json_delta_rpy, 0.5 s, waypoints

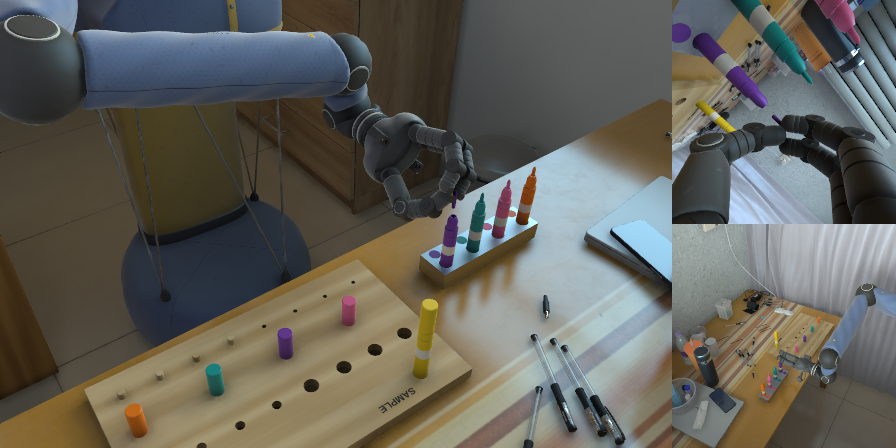R 869 51 160, 100 0 -2, 1 70 72, 0, tips 0 -9 158, 15 6 160, -15 5 159. Base. Camera 1369 -461 686, -65 42 -64, 54 84 0

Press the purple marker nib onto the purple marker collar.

{"arm": {"position": {"x": 1.5, "y": 0.2, "z": -9.5}, "rotation": {"roll": 0.8, "pitch": -0.4, "yaw": 0.0}, "thumb": {"thumb_x": 0.0, "thumb_y": 2.0, "thumb_z": -1.3}, "index": {"index_x": 0.0, "index_y": -1.1, "index_z": -1.2}, "middle": {"middle_x": 0.0, "middle_y": -1.0, "middle_z": -0.4}}}
